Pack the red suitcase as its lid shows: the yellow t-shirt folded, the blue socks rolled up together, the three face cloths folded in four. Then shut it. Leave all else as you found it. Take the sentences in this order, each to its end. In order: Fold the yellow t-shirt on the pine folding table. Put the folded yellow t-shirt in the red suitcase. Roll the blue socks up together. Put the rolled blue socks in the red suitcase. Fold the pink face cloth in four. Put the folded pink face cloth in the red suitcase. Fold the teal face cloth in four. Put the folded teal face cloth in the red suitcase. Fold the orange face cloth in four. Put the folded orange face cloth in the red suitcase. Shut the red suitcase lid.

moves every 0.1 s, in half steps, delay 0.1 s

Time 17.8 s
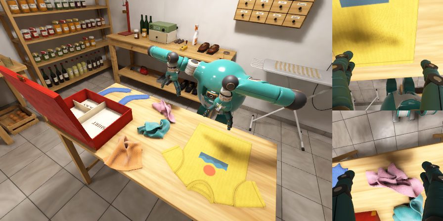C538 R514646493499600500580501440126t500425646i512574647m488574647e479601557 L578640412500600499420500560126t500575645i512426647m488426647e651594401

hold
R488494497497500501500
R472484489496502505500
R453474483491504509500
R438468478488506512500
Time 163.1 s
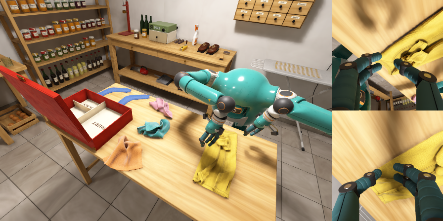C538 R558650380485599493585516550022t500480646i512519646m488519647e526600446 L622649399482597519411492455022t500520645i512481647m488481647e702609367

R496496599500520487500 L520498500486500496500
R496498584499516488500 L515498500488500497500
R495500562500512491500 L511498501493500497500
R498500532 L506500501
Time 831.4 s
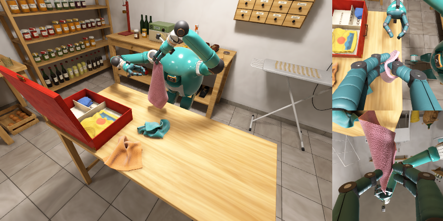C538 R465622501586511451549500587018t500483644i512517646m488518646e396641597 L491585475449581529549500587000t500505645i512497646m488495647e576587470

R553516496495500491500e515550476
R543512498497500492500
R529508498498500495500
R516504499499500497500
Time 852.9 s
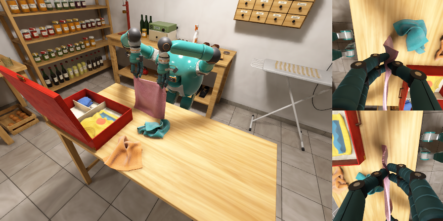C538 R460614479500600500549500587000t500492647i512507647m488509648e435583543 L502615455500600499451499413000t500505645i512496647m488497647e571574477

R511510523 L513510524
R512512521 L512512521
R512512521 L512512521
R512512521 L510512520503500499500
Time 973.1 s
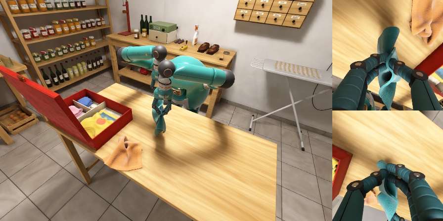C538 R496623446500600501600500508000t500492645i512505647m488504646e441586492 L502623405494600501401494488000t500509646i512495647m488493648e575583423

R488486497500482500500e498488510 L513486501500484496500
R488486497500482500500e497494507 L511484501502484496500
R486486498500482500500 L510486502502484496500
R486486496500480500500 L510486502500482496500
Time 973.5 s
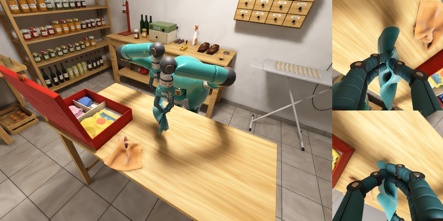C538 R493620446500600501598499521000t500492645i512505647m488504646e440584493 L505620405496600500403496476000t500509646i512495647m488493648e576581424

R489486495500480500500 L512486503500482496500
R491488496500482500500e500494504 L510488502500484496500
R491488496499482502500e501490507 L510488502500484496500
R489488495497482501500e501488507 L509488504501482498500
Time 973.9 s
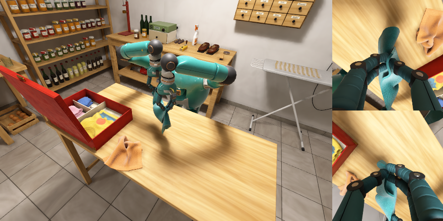C538 R490617445500600501594499535000t500492645i512505647m488504646e440583494 L507617405499600500407499464000t500509646i512495647m488493648e576580425

R489488495500482500500e501490507 L509488504500482500500
R490488493500482500500e503492504 L509488504500482500500
R492488494500482500500e502498501 L508488506500482500500
R492488494500482500500e503500499 L510488507500482500500
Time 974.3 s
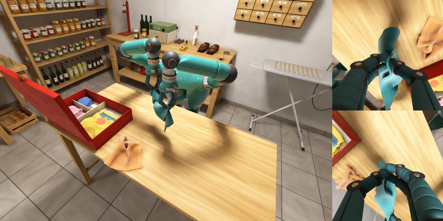C538 R488615444500600501588500547000t500492645i512505647m488504646e441581495 L509615406500600500412500452000t500509646i512495647m488493648e578578426

R490488493500480500500e503500499 L510488507501482498500
R491490491500480500500e504496502 L510488507501482498500
R491490491500482500500e503494504 L510490507500482500500
R491490491500482500500e505490504 L510490507500482500500
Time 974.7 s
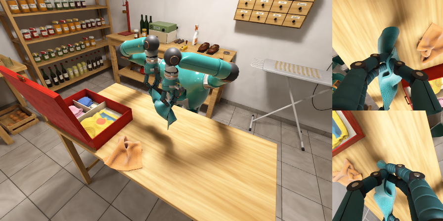C538 R486612442500600501580500560000t500492645i512505647m488504646e441581495 L511612408500600501420501440000t500509646i512495647m488493648e579576427

R489488490498482499500e505488504 L510488507500482500500
R489490490498482499500 L509490509500482500500
R488490492500482500500 L509490509500484500500
L506494505500490500500
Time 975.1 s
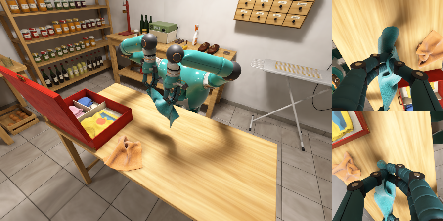C538 R484610440500600500572500570000t500492645i512505647m488504646e442579495 L513610409500600500429500430000t500509646i512495647m488493648e582575428

hold
R500500500
hold
hold
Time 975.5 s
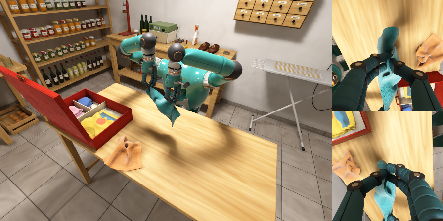C538 R483609440500600501568499573000t500492645i512505647m488504646e442579495 L514609410500600500432500427000t500509646i512495647m488493648e582574428

R495496496500492500500 L503496504500492500500
R491492491500484500500 L507492508500484500500
R490490489500480500500 L511490510500482500500
R492490488500480500500 L511490510501482498500
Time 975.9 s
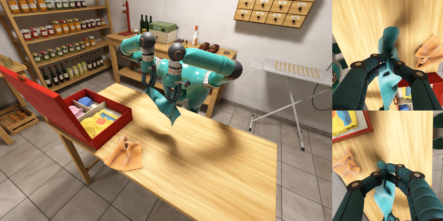C538 R482608439500600501564499577000t500492645i512505647m488504646e443580495 L515608411500600500436500423000t500509646i512495647m488493648e583574428

R492492489500482500500e507494499 L510490511501482498500
R490492489498482499500e507488503 L508490511500482500500
R491492491498486499500e507488503 L507492510500486500500
R494494493500490500500e507492503 L506496507500490500500
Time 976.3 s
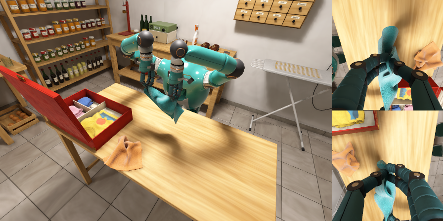C538 R480606436500600501552499585000t500492645i512505647m488504646e445579494 L517606413500600500447500415000t500509646i512495647m488493648e585572429

L503498504500494500500
R501498498499498502500
R500500500
hold
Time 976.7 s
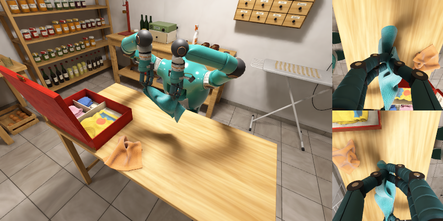C538 R479606435500600501548499588000t500492645i512505647m488504646e446577494 L517605414500600500451500413000t500509646i512495647m488493648e586572430

hold
hold
hold
hold
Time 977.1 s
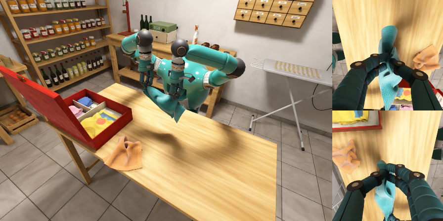C538 R479606435500600500548500588000t500492645i512505647m488504646e446577494 L517605414500600500451500413000t500509646i512495647m488493648e586572430

hold
hold
Li500494500
hold
Li500494499
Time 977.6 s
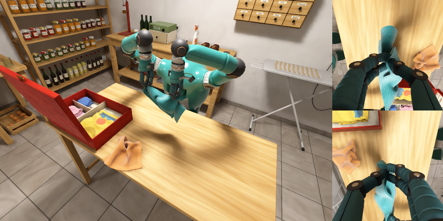C538 R479606435500600500548500588000t500492645i512505647m488504646e446577494 L517606414500600500451500413000t500508646i512490648m488493648e586572430

Li500494499
Li500494499
Li500493499
Li500492500
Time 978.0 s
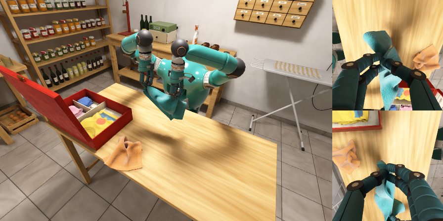C538 R479606435500600500548500588000t500492645i512505647m488504646e446577494 L517606414500600500451500413000t500503644i512482647m488491648e586572430

hold
hold
hold
hold
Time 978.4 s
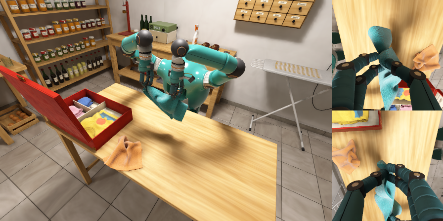C538 R479606435500600500548500588000t500492645i512505647m488504646e446577494 L517606414500600500451500413003t500503644i512476647m488491648e586572430

hold
hold
hold
hold
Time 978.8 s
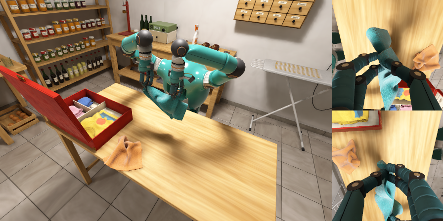C538 R479606435500600500548500588000t500492645i512505647m488504646e446577494 L517606414500600500451500413003t500503644i512476647m488491648e586572430

hold
hold
hold
hold
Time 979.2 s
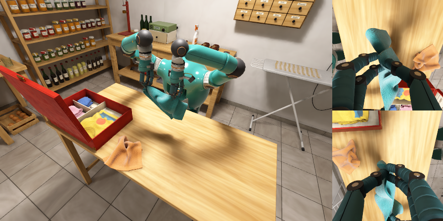C538 R479606435500600500548500588000t500492645i512505647m488504646e446577494 L517606414500600500451500413003t500503644i512476647m488491648e586572430

hold
hold
hold
Li500506501
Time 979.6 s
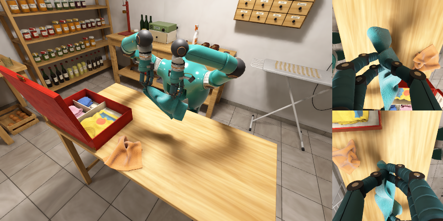C538 R479606435500600500548500588000t500492645i512505647m488504646e446577494 L517606414500600500451500413003t500503644i512476647m488491648e586572430

Li500513496
Li500513496
Li500513496
Li500511497
